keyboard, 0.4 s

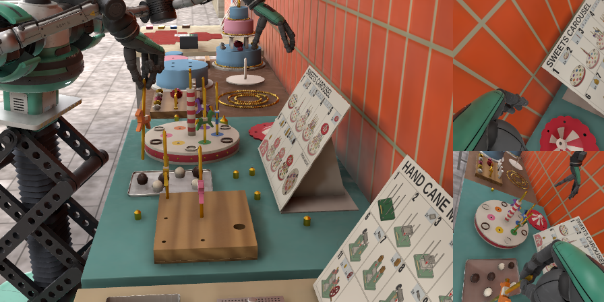R -202 314 1239, 0 100 -1, 53 1 85, 0, tips 16 43 122, 22 58 126, 6 58 125, -10 40 66, -22 39 60. L 141 313 1693, -1 100 0, -92 -1 39, 96, tips 15 12 123, 21 -106 124, 4 -106 125, -13 -107 122, -28 -104 102. Base. Camera 573, 0 37 93, 100 1 0

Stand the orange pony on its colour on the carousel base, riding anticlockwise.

R> d11 r5 w94 e8
